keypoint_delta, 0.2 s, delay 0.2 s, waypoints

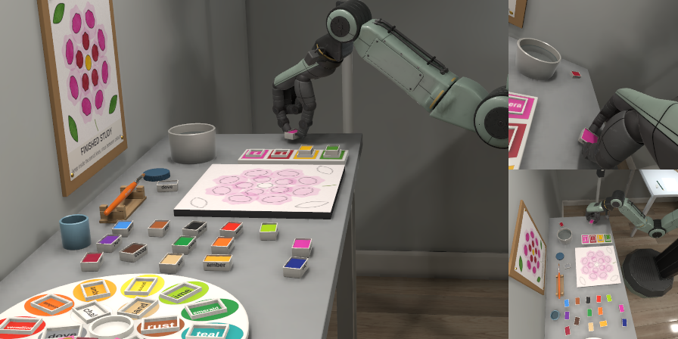R 63 395 1587, -3 100 3, -71 -4 70, 8, tips 19 36 148, 21 75 150, 8 52 83, -13 49 74. Camera 425, -2 29 96, 100 5 0

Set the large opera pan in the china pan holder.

R500470500495499505506500494t501508498i501492498m500500495r500501495
